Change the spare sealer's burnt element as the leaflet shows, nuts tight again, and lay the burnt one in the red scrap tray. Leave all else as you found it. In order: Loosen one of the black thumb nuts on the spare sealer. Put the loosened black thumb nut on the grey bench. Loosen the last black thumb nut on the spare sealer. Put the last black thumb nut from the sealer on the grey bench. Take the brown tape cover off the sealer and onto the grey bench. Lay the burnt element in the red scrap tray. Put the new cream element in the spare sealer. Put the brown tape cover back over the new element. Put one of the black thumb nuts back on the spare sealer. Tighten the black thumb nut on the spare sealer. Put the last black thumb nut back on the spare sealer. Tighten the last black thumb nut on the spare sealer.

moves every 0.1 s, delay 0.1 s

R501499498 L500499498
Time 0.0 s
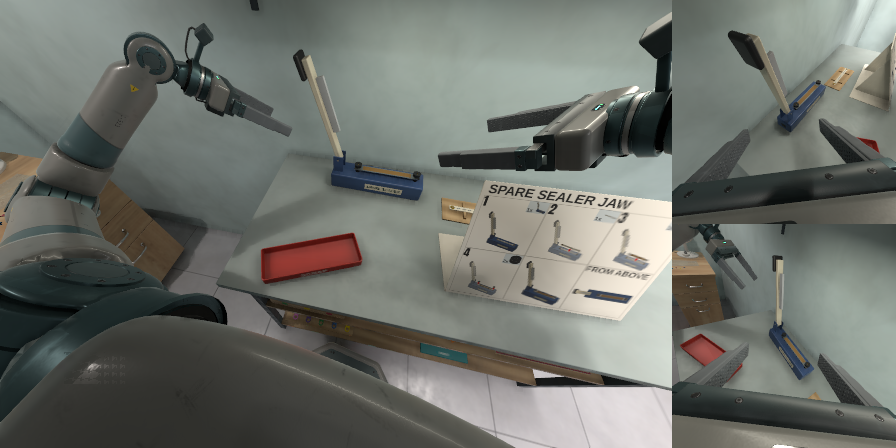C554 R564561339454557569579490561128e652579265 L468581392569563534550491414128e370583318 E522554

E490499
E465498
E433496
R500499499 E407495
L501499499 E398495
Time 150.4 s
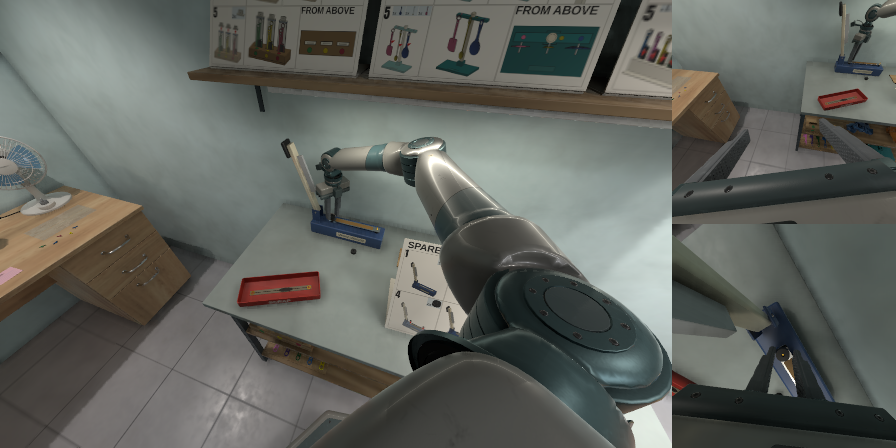C543 R501662432498600501585501553024e559566373 L357600270508563577600491497128e371601148 E464543

hold
R502499500500513500500
R502499500499535500500e495499500
R502499500499556501500
R502499500498569501500e494497501
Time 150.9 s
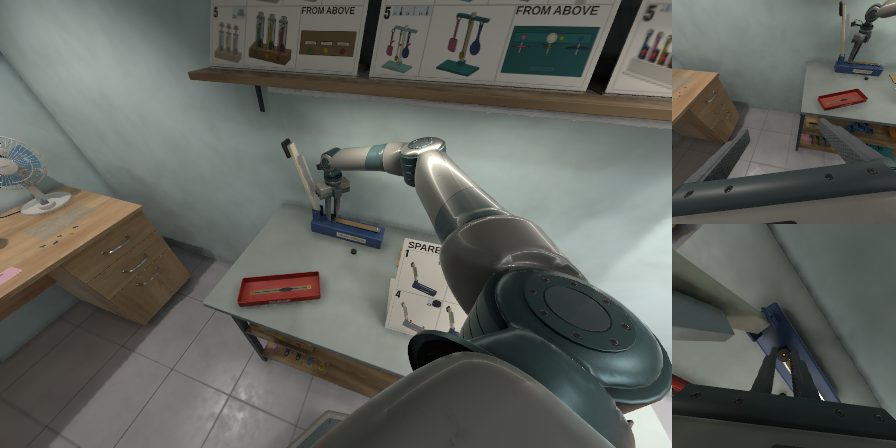C543 R501662432498600501588501548023e559566373 L357600270508563577600491497128e371601148 E464543

R502499500498574501500
R502499500498576501500
R502499500499576501500e497497500
R502499500499576501500
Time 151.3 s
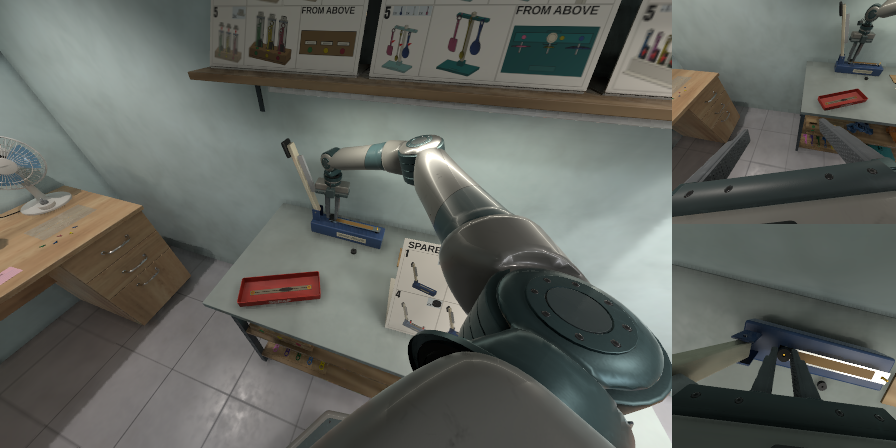C543 R501662432498600500594502467023e558565373 L357600270508563577600491497128e371601148 E464543

R503499500499576501500
R503499500498576501500e495498501
R503499500498576500500
R503499500498576500500
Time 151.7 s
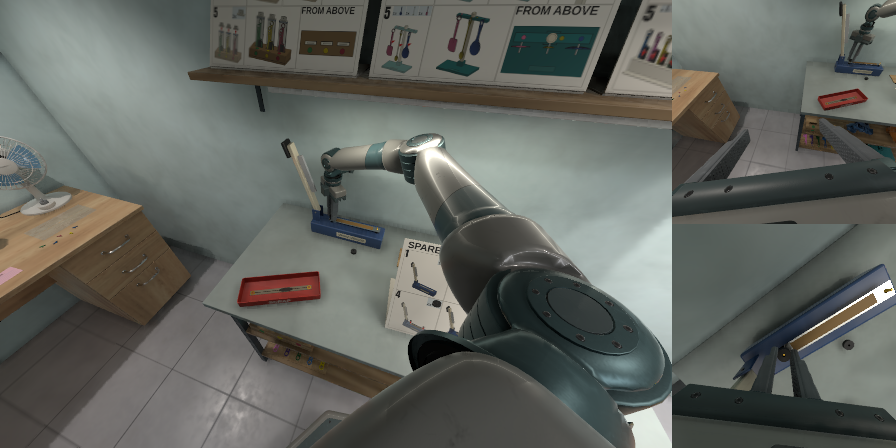C543 R501662432497600501548502412023e558564373 L357600270508563577600491497128e371601148 E464543

R503499500498576500500e493498501
R502499500498576500500
R502499500498576501500e493497501
R502499500498576501500
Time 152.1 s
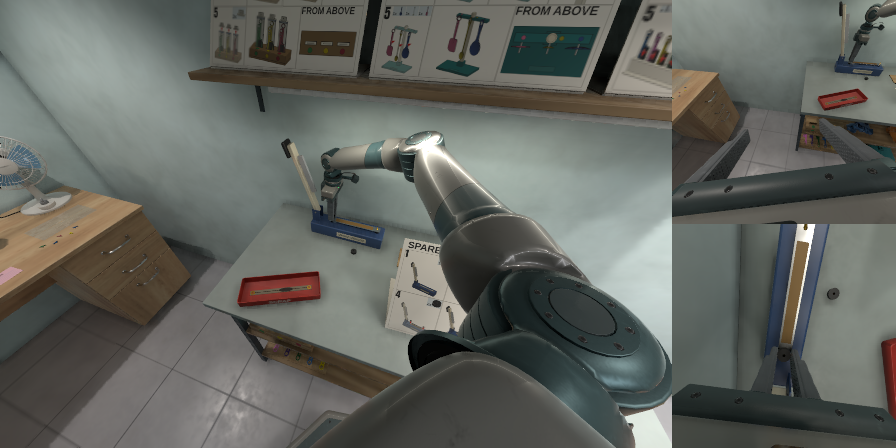C543 R501662432498600501467501405023e558563374 L357600270508563577600491497128e371602148 E464543

R502499500498576501500e494497500
R502499500498576501500
R502499500498576502500e495495500
R502499500498576502500
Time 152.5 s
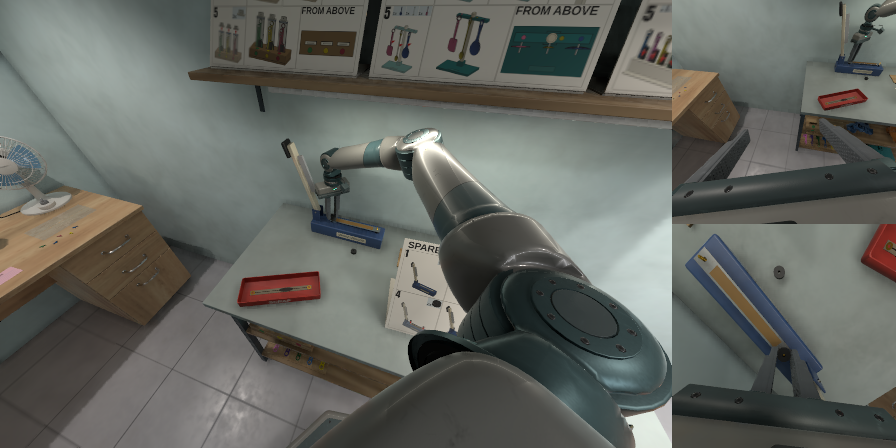C543 R501662432499600501404499470023e556562374 L357600270508563577600491497128e371601148 E464543

R503499500499576502500
R503499500499576501500e496497500
R503499500499576501500
R502499500499576501500e494494500
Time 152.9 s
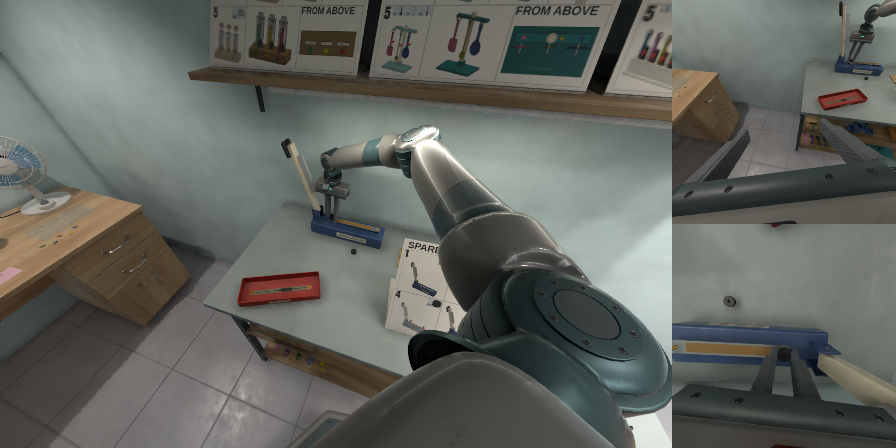C543 R501662432498600501409498542023e556560374 L357600270508563577600491497128e371601148 E464543

R502499500499572501500
R502499500499564501500
R502499500499549500500
R503499500499530500500
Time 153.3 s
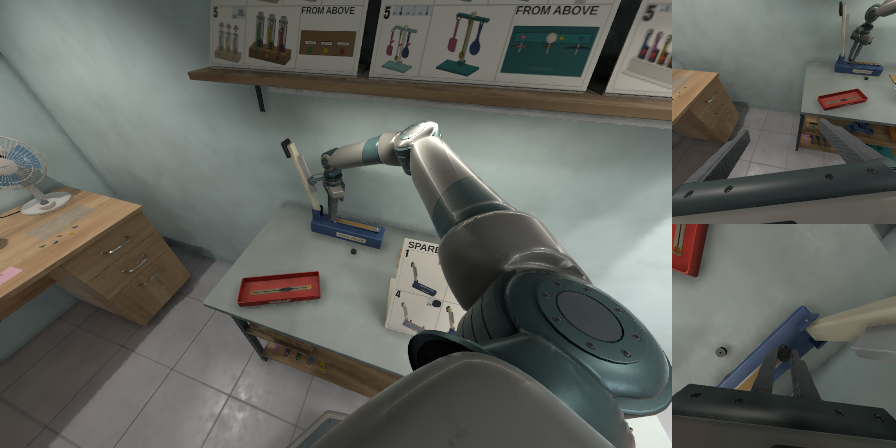C543 R501662432498600501476498597023e555558374 L357600270508563577600491497128e371601148 E464543

hold
hold
hold
hold
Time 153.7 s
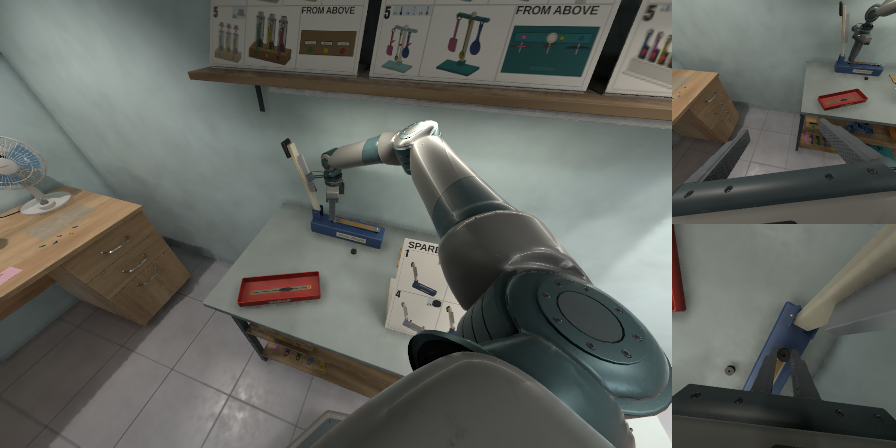C543 R501662432498600501501499600023e555558374 L357600270508563577600491497128e371601148 E464543

R502499500500501500515
R502499500500501500509
hold
hold
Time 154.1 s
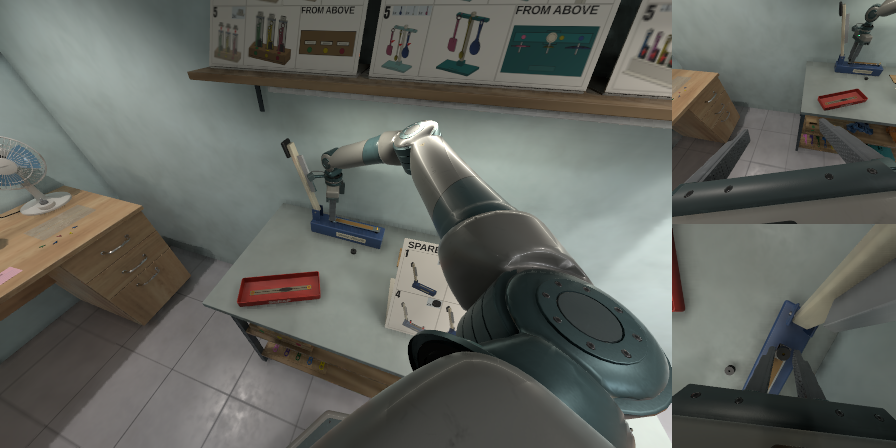C543 R501662432498600501503499600032e555558374 L357600270508563577600491497128e371601148 E464543

R500499499500496500500
R500499499500477500500e495503500
R501499499501454500500
R501499499502436499500
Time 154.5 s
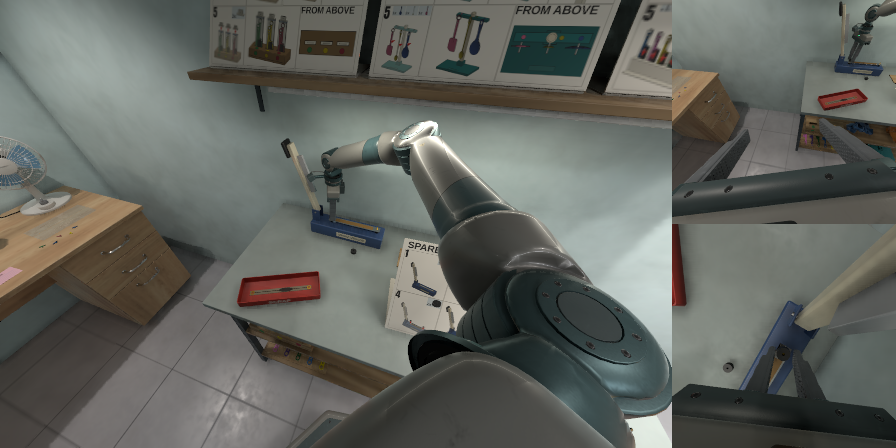C543 R501662432498600501491499600032e555558374 L357600270508563577600491497128e371601148 E464543

R502499499502428499500e500507500
R501499499502426499500
R501499499501425499500e498506499
R501499499501425499500
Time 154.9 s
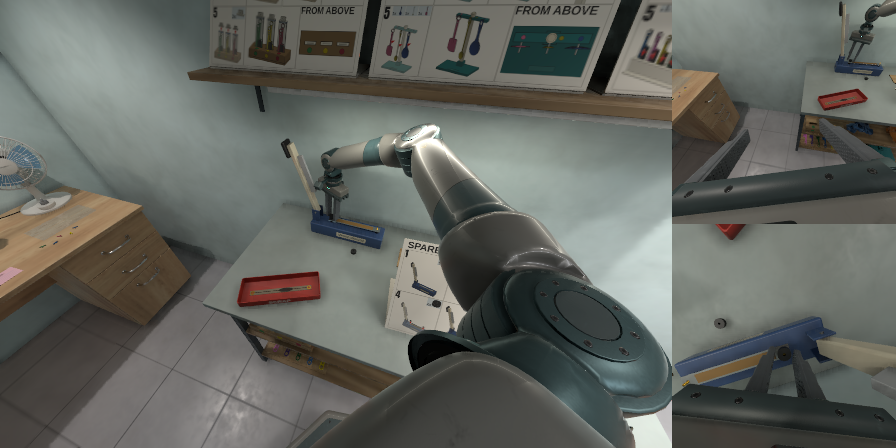C543 R501662432498600501423498564032e556560374 L357600270508563577600491497128e371601148 E464543

R501499499502425499500
R501499499502425500500e500506500
R502499499502425499500
R501499500502425499500
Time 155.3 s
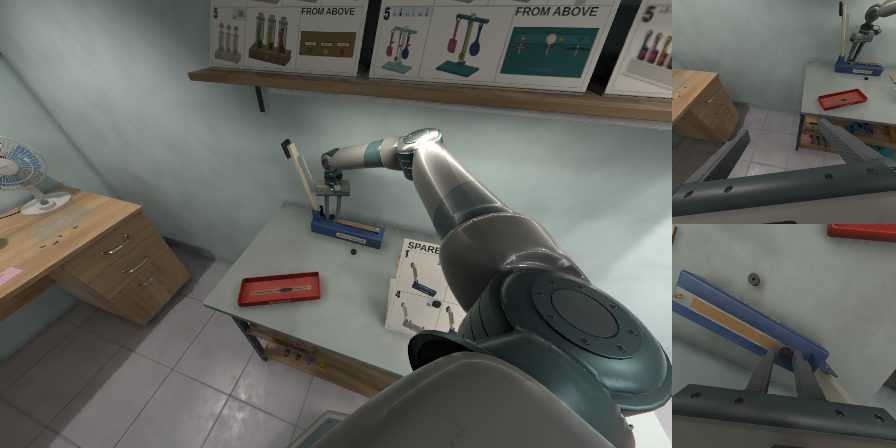C543 R501663432498600501401498486032e557562374 L357600270508563577600491497128e371602148 E464543

R501499499502425499500e498505500
R501499499501426499500
R500499499501426499500
R500499499502425499500e497504500
